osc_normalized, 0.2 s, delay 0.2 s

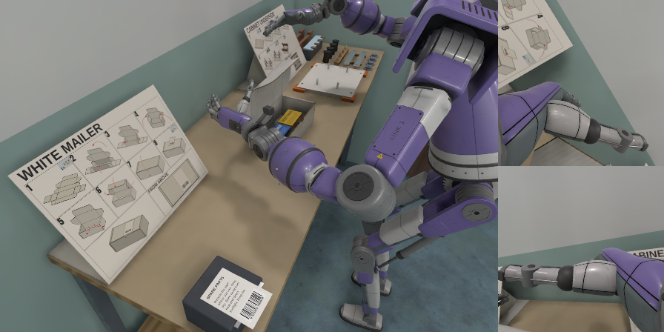R 544 -176 1079, 18 76 -62, 98 -7 20, 95, tips 108 1 78, 21 105 124, 4 116 124, -13 115 119. L 565 163 994, 40 -91 6, -91 -40 0, 96, tips 78 9 107, 21 -104 125, 4 -117 124, -13 -115 119. Base. Camera 139 931 1455, 34 -70 -63, -90 -43 -1

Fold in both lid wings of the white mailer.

[0.009, -0.006, -0.084, 0.205, -0.021, -0.076, -0.79, 0.019, 0.023, -0.048, 0.000, 0.000, 0.000, 0.000, 0.000, 0.000, 0.000, 0.000, 0.000, 0.001, -0.005, 0.000, 0.000, 0.000, 0.000, -1.00, 0.021, -0.004, -0.011, 0.000, 0.000, 0.000, 0.000, 0.000, 0.000, 0.000, 0.000, 0.000, 0.000, 0.000, 0.000]
